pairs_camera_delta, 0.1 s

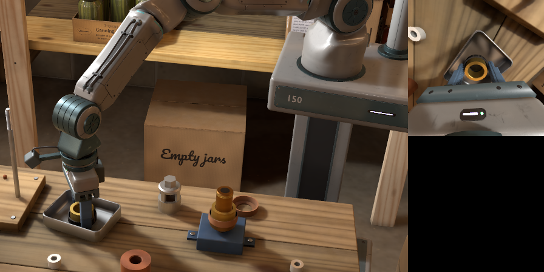R -244 155 1363, -5 85 52, -38 -50 78, 55. Base. Camera 879, 5 -85 -52

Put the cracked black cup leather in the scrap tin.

position x=+0 y=+0 z=+0 rotation rx=-0.1 ry=+0.0 rz=+0.0 grip=+10
